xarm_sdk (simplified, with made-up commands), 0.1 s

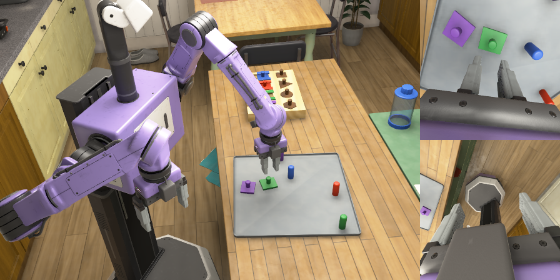R 375 -330 341, 0 0 -100, -41 -91 0, 94. L 456 152 98, 0 0 -100, 72 70 0, 29. Base. Camera 824 -863 1082, -39 68 -62, 89 45 -8
right.set_servo_cartesian([375.3, -329.8, 340.5, 179.9, 0.0, -24.1])
right.set_gripper_position(850)
left.set_servo_cartesian([455.8, 151.5, 98.5, 180.0, 0.0, 134.3])
left.set_gripper_position(263)
base.move(0.0, 0.0, 0.0)

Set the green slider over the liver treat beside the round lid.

right.set_servo_cartesian([375.4, -329.8, 340.3, 179.9, 0.0, -24.1])
left.set_servo_cartesian([453.8, 154.4, 92.4, 180.0, 0.1, 134.3])
